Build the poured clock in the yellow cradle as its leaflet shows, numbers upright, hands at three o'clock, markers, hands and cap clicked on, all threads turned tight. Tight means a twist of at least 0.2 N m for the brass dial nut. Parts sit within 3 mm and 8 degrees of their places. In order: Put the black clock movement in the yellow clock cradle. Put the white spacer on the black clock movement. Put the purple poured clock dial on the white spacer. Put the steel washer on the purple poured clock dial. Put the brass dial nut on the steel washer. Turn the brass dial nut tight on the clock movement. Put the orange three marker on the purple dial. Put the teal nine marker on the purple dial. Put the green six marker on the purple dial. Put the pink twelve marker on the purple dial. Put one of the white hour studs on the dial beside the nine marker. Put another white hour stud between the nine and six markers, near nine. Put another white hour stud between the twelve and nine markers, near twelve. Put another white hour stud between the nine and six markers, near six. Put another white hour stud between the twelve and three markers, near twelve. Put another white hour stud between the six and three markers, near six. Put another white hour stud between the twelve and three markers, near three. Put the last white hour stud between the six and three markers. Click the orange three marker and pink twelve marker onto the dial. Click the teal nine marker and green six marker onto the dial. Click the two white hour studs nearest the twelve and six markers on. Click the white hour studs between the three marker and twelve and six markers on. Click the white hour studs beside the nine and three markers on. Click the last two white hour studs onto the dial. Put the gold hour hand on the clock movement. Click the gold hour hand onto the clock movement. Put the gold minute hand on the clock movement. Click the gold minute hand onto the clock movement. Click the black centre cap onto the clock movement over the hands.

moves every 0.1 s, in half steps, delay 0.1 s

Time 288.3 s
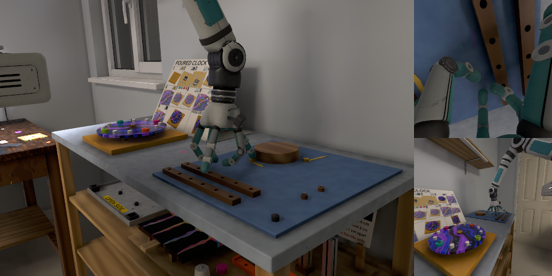C514 R503565450488599490417495556023t500480633i613463629m512516633r489516632l387464629e462417430

hold
R498500498500500502500
Rl501500501
hold
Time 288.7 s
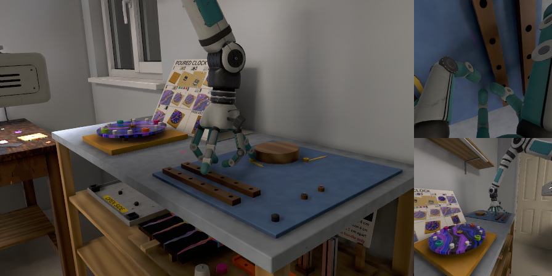C514 R503565450488599491417495556023t500480633i613463629m512516633r489516632l386463628e462417430

hold
R496500499
R492500501l502500502
R484500501
R477500502l502501502
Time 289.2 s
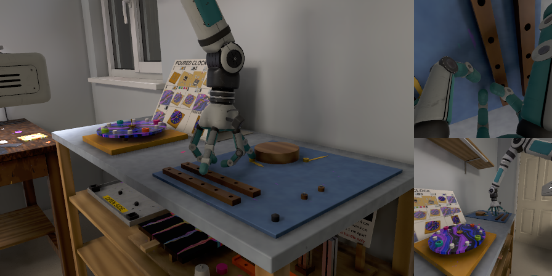C514 R502565450488599491417495556023t500480633i613463629m512516633r489516632l386462628e462417430

R471500505l501501501
R465498506
R463500506l501501501
R465500504l501501501
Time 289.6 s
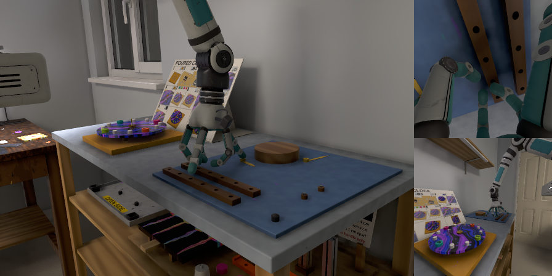C514 R496565452488599491417495556023t500480633i613463629m512516633r489516632l387462629e459415432

R469500503l501502502
R473500504l502502502
R482500501l501502501
R490500500
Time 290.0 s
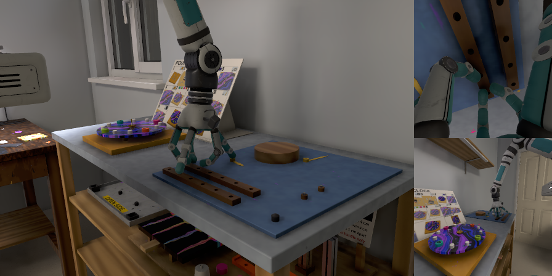C514 R490565453488599491417496556023t500480633i613463629m512516633r489516632l387463629e457413433

R494500499l503502502
R496496497
R498490498l504502503
R498488498
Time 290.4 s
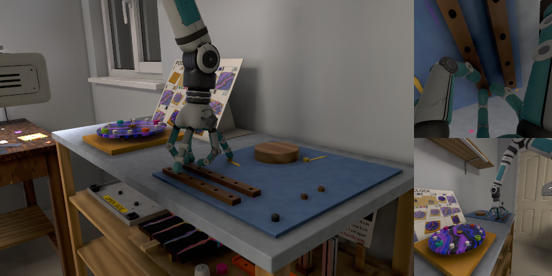C514 R489565453488599491417495556023t500480633i613463629m512516633r489516632l388464629e456413433

R500490498l502501502
Rl500500501
hold
Rl499499500
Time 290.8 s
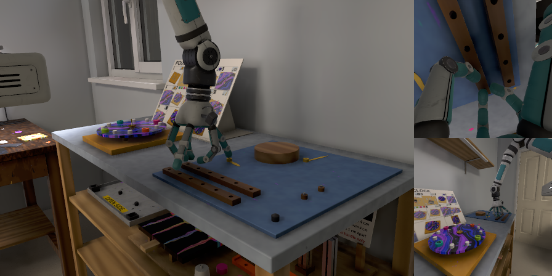C514 R489563453488599490417495556023t500480633i613463629m512516633r489516632l390465631e455412433

Rl498499498
R500488500500498500500l498499498
R504480503500496498500
R521478520503486496500l497499497
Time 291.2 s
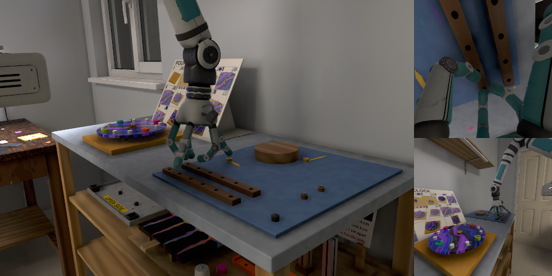C514 R489562453488599490417495555023t500480633i613463629m512516633r489516632l390464632e455411433

R542482539507474493500
R562488555509466491500
R571492560511462492500
R566494557511464492500
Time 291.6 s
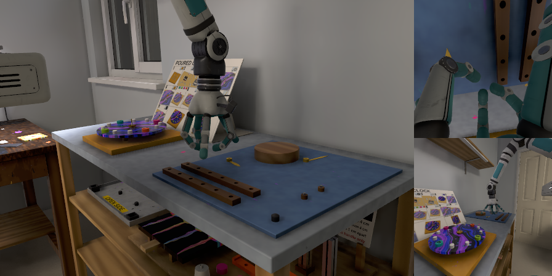C514 R500559463495600494407497536023t500480633i613463629m512516633r489516632l389464631e455412434

R553496547509470493500
R537496532507480495500
R521498518505488497500
R509498508
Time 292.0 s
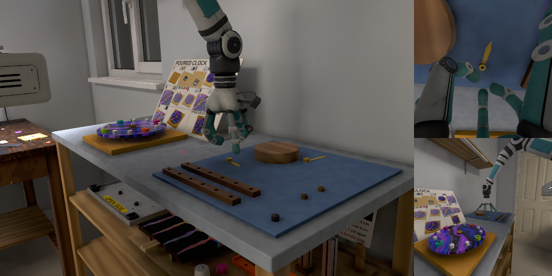C514 R511558473499600499401499517023t500480633i613463629m512516633r489516632l389464631e457416437

R502498500
hold
hold
R499510492502496498500
R500522488502494498500
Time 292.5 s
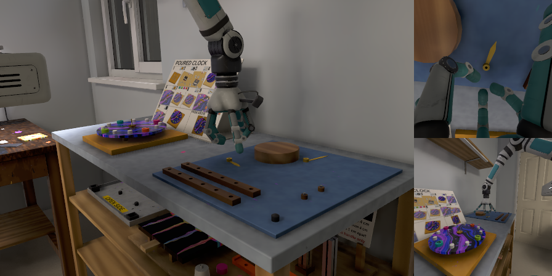C514 R512558474500600500401500515023t500480633i613463629m512516633r489516632l389464631e458417437

R500528486500494500500
R500530486500494500500
R500530490
R499528496
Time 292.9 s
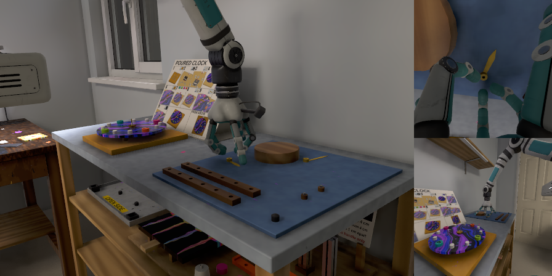C514 R512565471500600500401500510023t500480633i613463629m512516633r489516632l389464631e460420437

R498522498
R498516498
R500506498
hold
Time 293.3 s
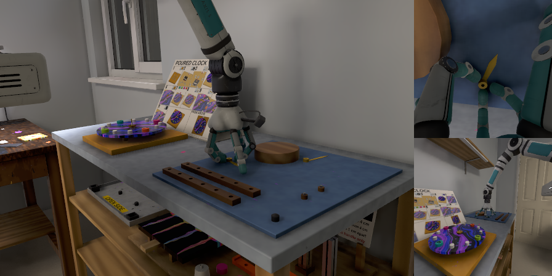C514 R512570471500600500401500510023t500480633i613463629m512516633r489516632l389464631e462424438

hold
R498500498
hold
R498500498
R498502498
Rt500502500m499499500r501499500l498499498
Rt500505500m497496500r503496500
hold
Rt500505500m497496500r503496500
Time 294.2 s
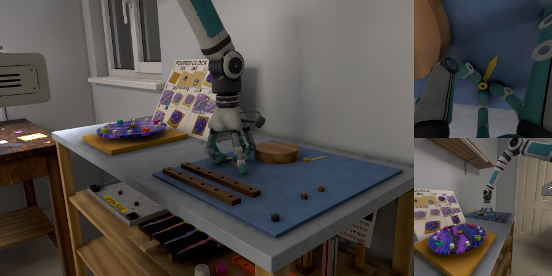C514 R512570471500600500401500510020t500482632i613463629m511515632r489515632l388464630e462424439

Rt500505500m497496500r503496500
hold
Rt500500499i499500501m500500499r500499499
Rt500502497i496501504m499498497r501498497l502501502
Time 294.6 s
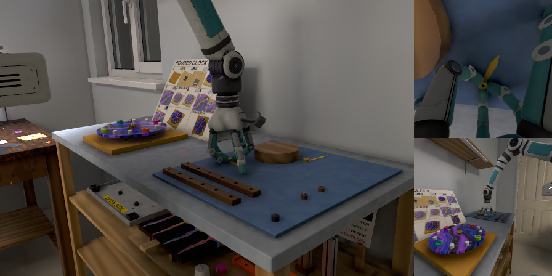C514 R512570471500600500401500510011t500487633i613463629m508511633r492511633l387463629e462424439

Rt500503497i494502505m498498497r502498497l506502505
Ri494502506l508503507
Ri494502505m498498499l508502506
Ri494502505l507502505
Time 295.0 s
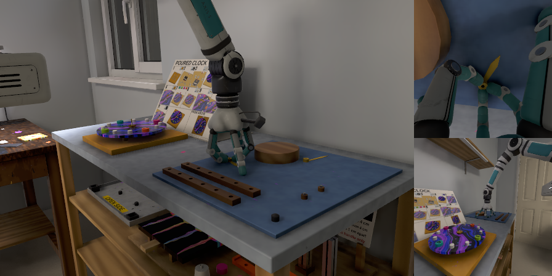C514 R512570471501600500401500510011t500487632i609464633m508511631r492511631l392465634e462424439

hold
R499502496i494502505l505501504
R497494495
R494484499
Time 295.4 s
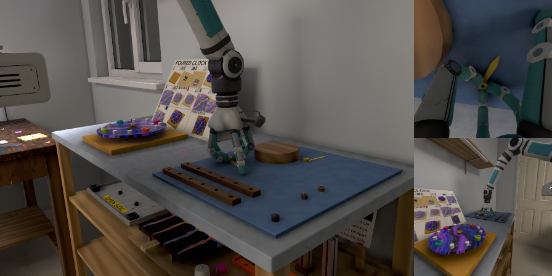C514 R512570471501600501401501510011t500487632i607465634m508511632r492511632l397467637e462424438

R484472512500498502500i494502504
R469464527500496500500
R450466545500496500500
R436472559500496502500i496501502r502498499
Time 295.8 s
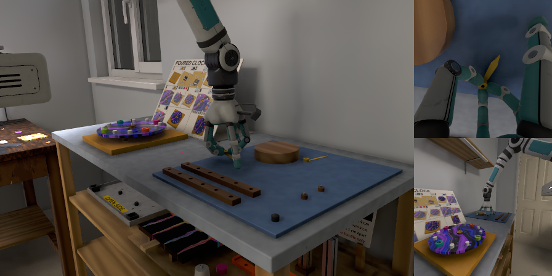C514 R508565474501600501400501509011t500487632i600468640m508511632r492511632l400467640e459419439

R431476564500494502500i495502503
R431480564500494500500i494502503
R431480564500496500500
R429480563500496502500i496501502m498497498
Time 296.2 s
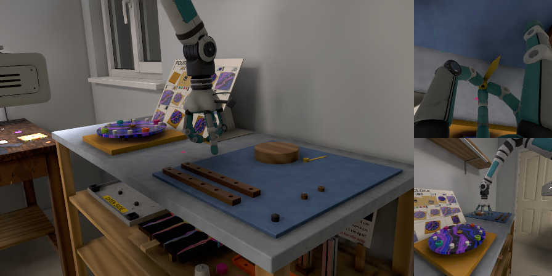C514 R494560488501600500400501505011t500487632i595469642m508511632r492511632l400467640e449415446

R431480564500494502500i496501502
R431480564502494500500
R431482564502494500500
R431482562
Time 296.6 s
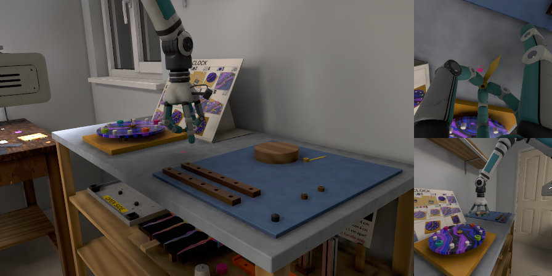C514 R478556503501600500400501501011t500487632i590471645m508511632r492511632l400467640e439413452

R431480564500496502500
R431480564500494502500
R431482562502494500500
R431482562502494500500
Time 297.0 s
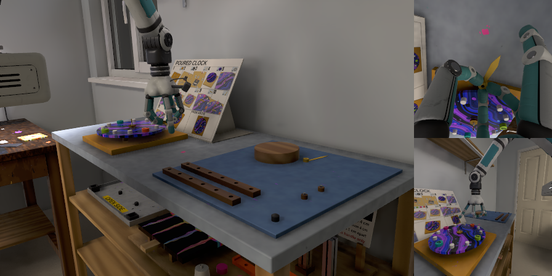C514 R464552516500600500400500498011t500487632i590471645m508511632r492511632l400467640e430413458

R431480564500494502500
R431482564500496502500
R431484564502496500500
R431490562502494500500
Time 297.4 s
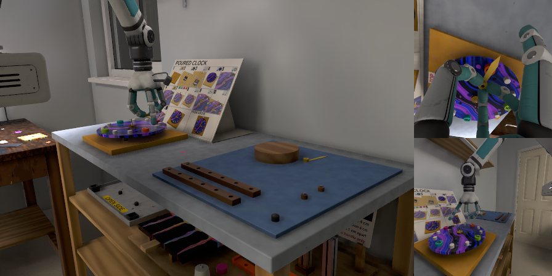C514 R447548533500600499400500493011t500487632i589471645m508511632r492511632l400467640e422415463

R441500553
R453508541500496500500
R472514524
R489516508
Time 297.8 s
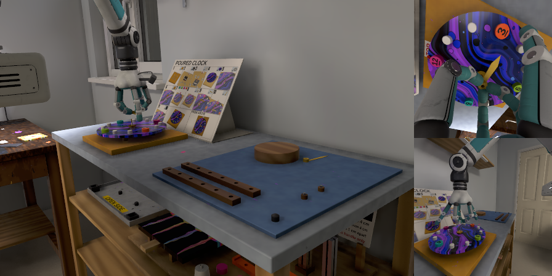C514 R434548546500600499401500490011t500487632i589471645m508511632r492511632l400467640e416420469

hold
R498500498
hold
hold
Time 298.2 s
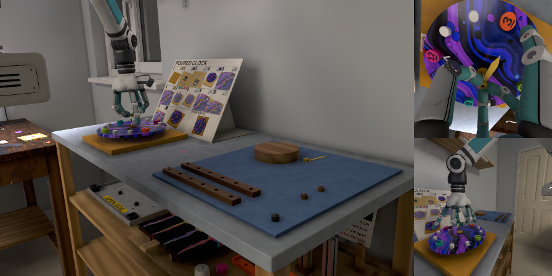C514 R432551547500600500401500489011t500487632i589471645m508511632r492511632l400467640e415422470

R501502496502498500500
R501506496500496500500
R500508498500496500500
R500510498
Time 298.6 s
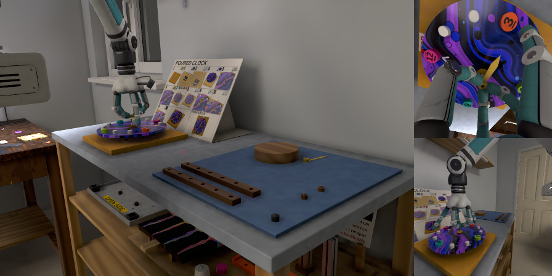C514 R432552547500600500401500488011t500487632i589471645m508511632r492511632l400467640e415423471

R500512498500498500500
R500512498t500502499m498498498r503497497
R501512496
R501510496
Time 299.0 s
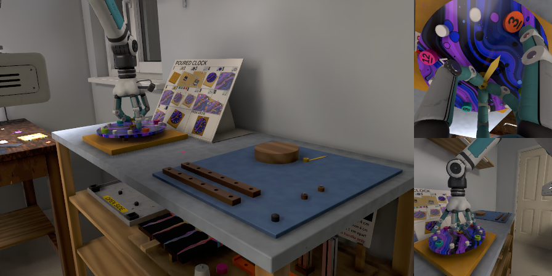C514 R432555547500600500401500486010t500487632i589471645m508511632r492511632l400467640e415425472

R498508498
R498508498
R501506496
R501502496
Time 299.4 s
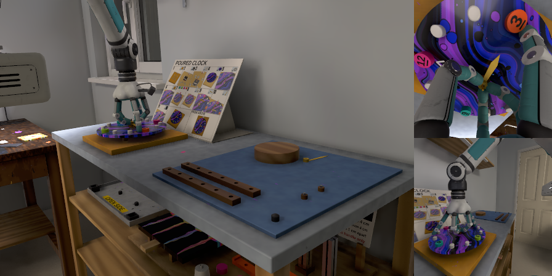C514 R432557547500600500401500486010t500487632i590471645m508511632r492511631l400467640e416426473

Rt500503498r502498499
hold
R500500498
hold
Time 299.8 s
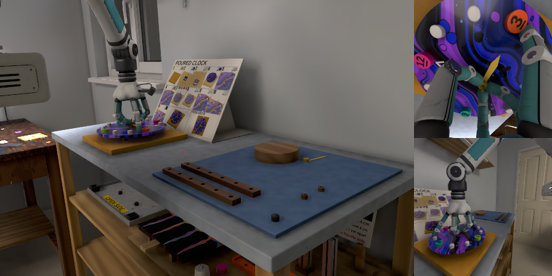C514 R432558547500600499401500486010t500487632i590471645m508511632r492511632l400467640e416427473

Rt500502498m499498499r502498498
Rt500501500m500499500r501499500
Rt500499500m500501500r500501500
hold
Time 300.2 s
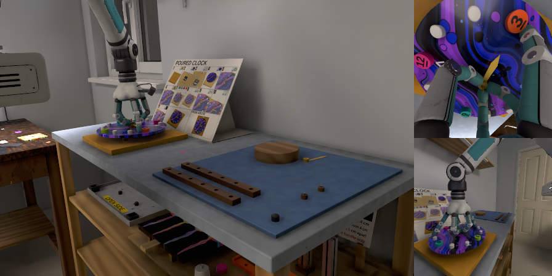C514 R432558547500600499401500486011t500487632i590471645m508511632r492511632l400467640e416427473

Rt500499500m500501500r499501500
Rt500499500m501501500r499501500
Rt500496500m502503500r498503500
Rt500497500
Rm501501500
hold
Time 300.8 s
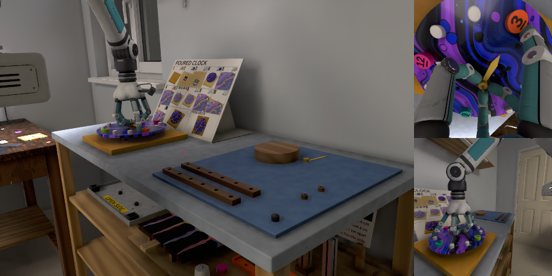C514 R432558547500600499401500486019t500482633i590471645m510514632r490514632l400467640e416427473

hold
R499490496
R499482496
R500482498i504499498l498499498
R500486498t500499500i513496492m500501500l494498495
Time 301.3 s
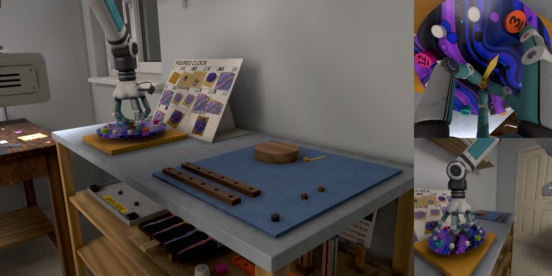C514 R432556547500600499401500486019t500482632i590471645m510514632r489515632l400467640e415426472

Ri518494489m501501500l495499496
Ri515495490l488497490
Rt500502500i512496490m499499500r501499500l488496490
Rt500505500m497496500r503496500
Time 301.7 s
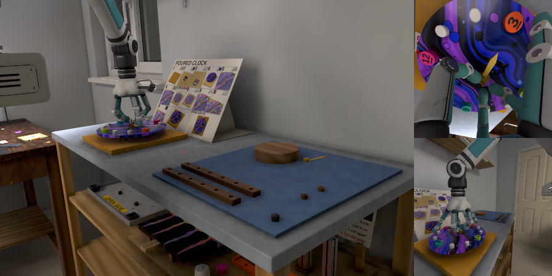C514 R432555547500600500401500486020t500482633i606465635m511515632r489515632l398467639e415425472

hold
Rt500505500m497496500r503496500
Rt500501500m500499500r500499500
Rt500505497i503499497m498496497r503496497l500501500
